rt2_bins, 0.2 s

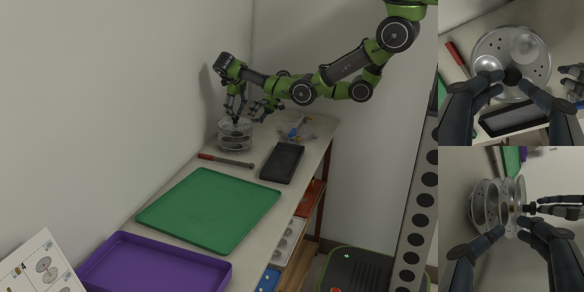R 632 -3 115, 37 89 -26, 10 24 97, 16, tips 0 -17 146, 12 16 146, -12 16 147. L 675 100 166, 0 0 -100, -44 -90 0, 19, tips 0 19 146, 12 -18 147, -12 -18 147. Base. Camera -5 1887 964, 35 -82 -45, -92 -40 2

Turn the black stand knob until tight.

0 128 128 128 128 128 128 222 128 128 128 128 128 128 128 128 128 129 127 128 128 128 189 217 128 128 128 128 128 128 128 128 128 128 128 128
